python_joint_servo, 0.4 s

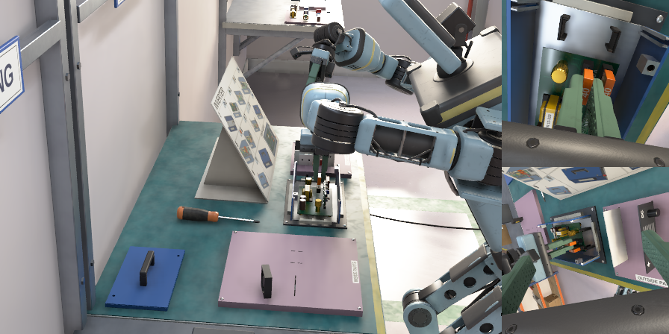R joints 65 70 -10 114 -65 80 42, 461 -304 178, 24 72 -65, 0 -67 -74, 110. L joints 131 7 -99 100 -82 81 2, 424 -44 45, 0 0 -100, -100 0 0, 8. Torso joints 350. Base. Camera 482 1750 877, 6 -91 -41, -100 -8 3
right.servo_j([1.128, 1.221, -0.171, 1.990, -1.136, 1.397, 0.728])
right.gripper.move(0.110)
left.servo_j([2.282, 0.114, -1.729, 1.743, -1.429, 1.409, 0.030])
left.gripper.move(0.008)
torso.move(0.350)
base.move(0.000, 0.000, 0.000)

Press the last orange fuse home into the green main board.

right.servo_j([1.132, 1.218, -0.175, 1.985, -1.138, 1.400, 0.727])
left.servo_j([2.250, 0.109, -1.755, 1.736, -1.462, 1.386, 0.029])
left.gripper.move(0.000)
